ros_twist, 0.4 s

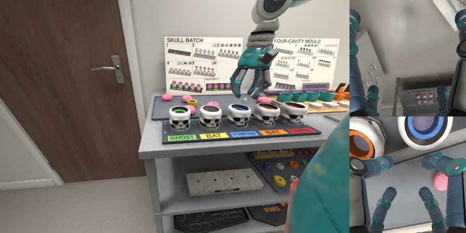R 272 -476 101, 0 0 -100, 98 -18 0, 49, tips 0 -31 123, 31 0 123, 0 31 123, -31 0 123. L 396 370 265, 0 0 -100, 0 -100 0, 126, tips 0 73 123, 73 0 123, 0 -73 123, -73 0 123. Base. Head -41 29. Camera 145 -60 214, 66 -58 -48, -66 -75 0

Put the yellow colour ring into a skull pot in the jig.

right_twist: {linear: {x: 0.253, y: 0.055, z: -0.008}, angular: {x: 0.00, y: 0.01, z: -1.78}}
right_gripper: {position: 0.049}
right_thumb: {thumb_x: 0.000, thumb_y: 0.000, thumb_z: 0.000}
right_index: {index_x: 0.000, index_y: 0.000, index_z: 0.000}
right_middle: {middle_x: 0.000, middle_y: 0.000, middle_z: 0.000}
right_ring: {ring_x: 0.000, ring_y: 0.000, ring_z: 0.000}
left_twist: {linear: {x: 0.000, y: 0.000, z: 0.000}, angular: {x: 0.00, y: 0.00, z: 0.00}}
left_gripper: {position: 0.126}
left_thumb: {thumb_x: 0.000, thumb_y: 0.000, thumb_z: 0.000}
left_index: {index_x: 0.000, index_y: 0.000, index_z: 0.000}
left_middle: {middle_x: 0.000, middle_y: 0.000, middle_z: 0.000}
left_ring: {ring_x: 0.000, ring_y: 0.000, ring_z: 0.000}
cmd_vel: {linear: {x: 0.000, y: 0.000}, angular: {z: 0.000}}
head: {pan: 0.00, tilt: 0.00}
